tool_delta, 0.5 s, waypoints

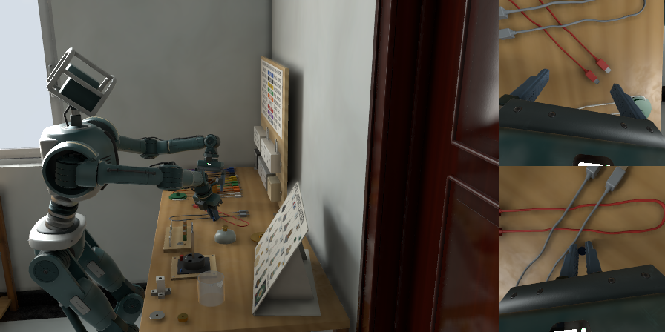R -153 785 1911, 25 90 35, 81 0 -59, 14. L -189 722 2092, -9 95 -30, -96 0 28, 109. Base. Camera 805, 0 29 96, 100 1 0

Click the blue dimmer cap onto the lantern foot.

R474522434498500503494 L460520476508510478500 B500500500
